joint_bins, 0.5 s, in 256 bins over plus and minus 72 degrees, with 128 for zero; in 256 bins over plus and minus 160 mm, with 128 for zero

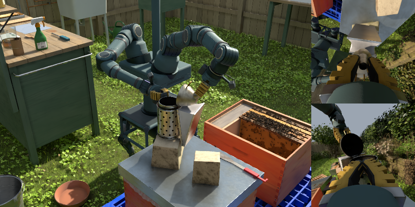R joints -15 105 62 81 -43 -37 124, 426 482 926, 32 92 21, 94 -33 1, 0. L joints 56 42 -6 33 16 106 -131, 400 682 1013, 15 -46 -88, 95 30 1, 16. Torso joints 13. Camera 1355 1426 1620, -60 -64 -48, -73 69 -2

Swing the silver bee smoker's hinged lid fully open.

128 128 128 128 128 128 128 1 128 128 129 126 129 130 128 118 128
